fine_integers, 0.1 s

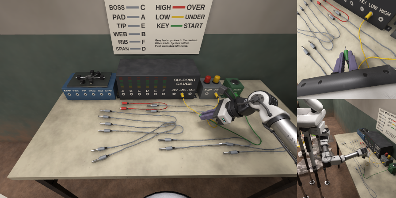R 716 -72 877, 16 63 -76, 97 -24 1, 12. Base. Head 20 44. Camera 248 28 1371, 68 24 -69, 34 -94 0
71570,-7167,87696,-20499,-16038,-7697,1210,0,0,0,3417,7609

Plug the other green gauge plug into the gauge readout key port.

72966,-4523,87736,-22030,-14410,-8341,0,14,1,3,3415,7606
